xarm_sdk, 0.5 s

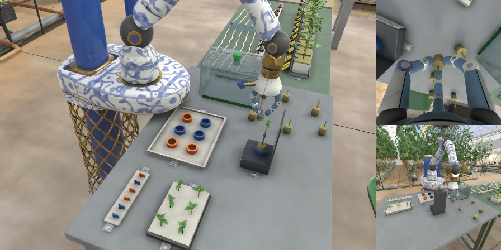R 513 58 84, 1 0 -100, -1 100 0, 23, tips 0 -20 146, 17 10 146, -16 9 146. Base. Camera 631 -802 719, -32 69 -65, 90 44 3
arm.set_servo_cartesian([513.4, 58.3, 84.3, -179.8, 0.4, -179.6])
arm.set_gripper_position(135)
arm.move_thumb(0.0, -19.8, 146.4)
arm.move_index(16.9, 9.6, 146.1)
arm.move_middle(-16.1, 9.2, 145.7)
base.move(0.0, 0.0, 0.0)

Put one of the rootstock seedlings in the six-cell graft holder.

arm.set_servo_cartesian([429.4, -38.5, 84.5, -179.5, -0.1, -179.6])
arm.set_gripper_position(45)
arm.move_thumb(0.0, -17.4, 145.6)
arm.move_index(13.6, 7.5, 144.7)
arm.move_middle(-13.9, 7.8, 144.6)
